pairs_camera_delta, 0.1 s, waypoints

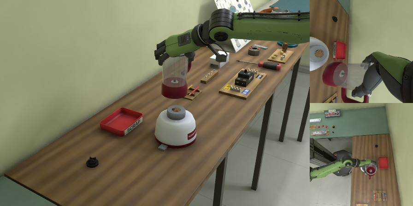R 64 -135 1121, -6 28 96, -100 5 -8, 75, tips 15 2 125, 21 92 125, 4 92 125, -13 89 122. Base. Camera 656, 0 -88 -48

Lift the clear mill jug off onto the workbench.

position x=-1 y=-18 z=+46 rotation rx=+0.0 ry=+0.8 rz=+0.4 grip=-15 thumb thumb_x=+1 thumb_y=+59 thumb_z=-15 index index_x=-1 index_y=-38 index_z=-6 middle middle_x=+0 middle_y=-21 middle_z=-3 ring ring_x=+0 ring_y=-9 ring_z=+0 | base forward=+0 left=+0 turn_left=+0.0
